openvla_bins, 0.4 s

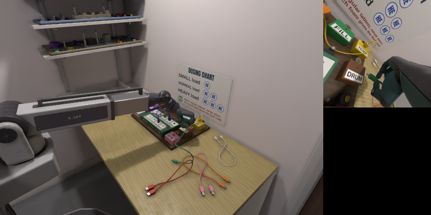R 153 114 1008, 21 96 17, 96 -24 17, 0, tips 16 36 106, 20 55 103, 7 33 70, -8 29 64, -17 31 56. Base. Camera 693, -3 -87 -49

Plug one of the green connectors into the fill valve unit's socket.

138 99 161 82 112 114 0 128 128 128 128 128 128 128 128 128 128 128 128 128 128 128 128 128 128
